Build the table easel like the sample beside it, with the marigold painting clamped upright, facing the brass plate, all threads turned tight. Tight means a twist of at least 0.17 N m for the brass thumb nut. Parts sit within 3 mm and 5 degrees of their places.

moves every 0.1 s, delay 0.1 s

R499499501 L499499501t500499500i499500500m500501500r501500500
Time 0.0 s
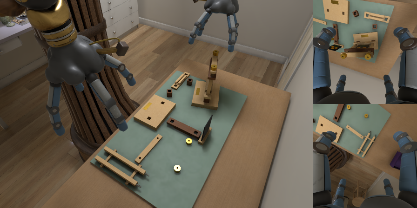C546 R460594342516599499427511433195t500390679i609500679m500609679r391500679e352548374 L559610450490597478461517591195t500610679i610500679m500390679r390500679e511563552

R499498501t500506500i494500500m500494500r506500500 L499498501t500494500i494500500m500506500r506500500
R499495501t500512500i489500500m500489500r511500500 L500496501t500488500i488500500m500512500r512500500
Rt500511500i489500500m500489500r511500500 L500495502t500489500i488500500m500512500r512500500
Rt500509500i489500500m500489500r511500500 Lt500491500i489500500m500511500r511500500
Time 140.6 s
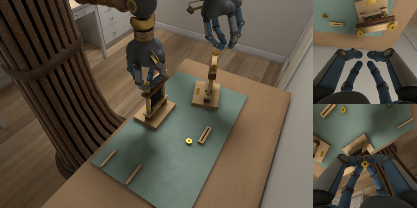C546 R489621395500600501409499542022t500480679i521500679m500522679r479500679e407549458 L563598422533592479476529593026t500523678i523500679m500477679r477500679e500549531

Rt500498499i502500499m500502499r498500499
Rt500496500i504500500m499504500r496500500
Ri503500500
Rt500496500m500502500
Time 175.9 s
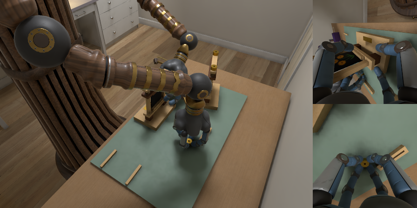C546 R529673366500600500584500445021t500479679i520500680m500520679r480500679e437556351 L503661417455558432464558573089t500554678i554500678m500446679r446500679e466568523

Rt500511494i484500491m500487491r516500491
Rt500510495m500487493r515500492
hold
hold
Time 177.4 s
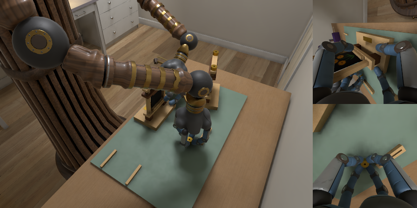C546 R529668367500600500586500449019t500481678i519500679m500519678r481500678e434557350 L503661417455558432464558573089t500554678i554500678m500446679r446500679e466568523

R492467517500471500500e490497484 Lr471506502
R489464523500460500500e492495482
R487462527500455501500e496492480
R487461527500453501500e502488478
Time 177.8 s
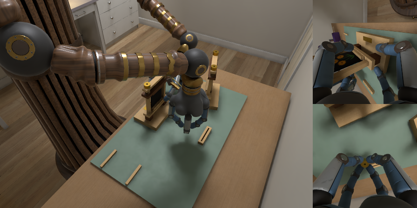C546 R525652376501600500600499502019t500481678i519500679m500519678r481500678e429555341 L503661417455558432464558573089t500554678i554500678m500446679r446500679e466568523

R487462527500453501500e507484477
R487462527500453501500e513480477
R487462527500453501500e517477477
R488462528500453501500e521475479 Lr470506502
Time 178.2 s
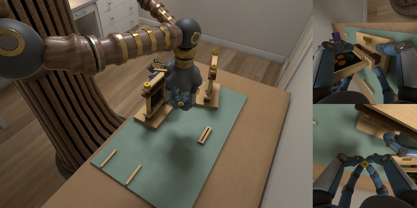C546 R519636388502600500574499567019t500481678i519500679m500519678r481500678e433547331 L503661417455558432464558573089t500554678i554500678m500446679r446500679e466568523

R488461528500453502500e525472482
R487462528500453502500e527470485
R487466529501453501500e528470488
R486472531501453501500
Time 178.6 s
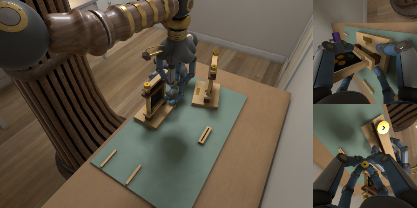C546 R513619400501600500512500599019t500481678i519500679m500519678r481500678e443535324 L503661417455558432464558573089t500554678i554500678m500446679r446500679e466568523

R485485534500453501500
R485498536500455501500
R487505530501465501500
R490505520501477501500
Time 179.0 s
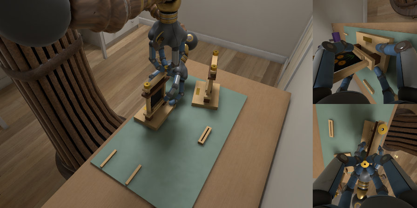C546 R507617414500600500449500586019t500481678i519500679m500519678r481500678e455527326 L503661417455558432464558573089t500554678i554500678m500446679r446500679e466568523

R495503510501488500500
R498501502
Lt500508502
hold
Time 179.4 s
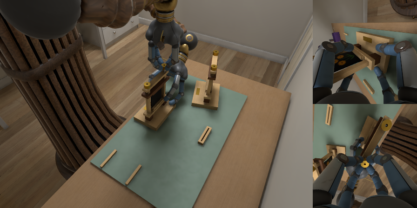C546 R505618417500600500440500580019t500481678i519500679m500519678r481500678e456527327 L503661417455558432464558573089t500554678i554500678m500446679r446500679e466568523

hold
hold
R499501500499500500500
R499502500
R499503500499500500500
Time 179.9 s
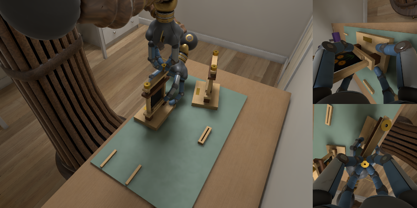C546 R505618417500600500440500580019t500481678i519500679m500519678r481500678e457527328 L503661417455558432464558573089t500554679i554500678m500446679r446500679e466568523

R500504500i486499493r514499493 Lr469506502
R499504500
R499504500
R499505499
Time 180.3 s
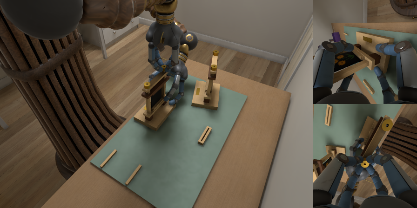C546 R505620417500600499440501580019t500481678i519500679m500519678r481500678e457527329 L503661417455558432464558573089t500554679i554500678m500446679r446500679e466568523

R500505499
R500505499
hold
R499505500
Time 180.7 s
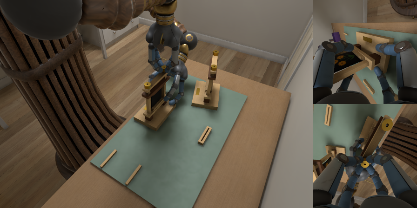C546 R506620417500600499440501580019t500481678i519500679m500519678r481500678e457527329 L503661417455558432464558573089t500554679i554500678m500446679r445500679e466568523

hold
R499505499
hold
R499504499
R499502499
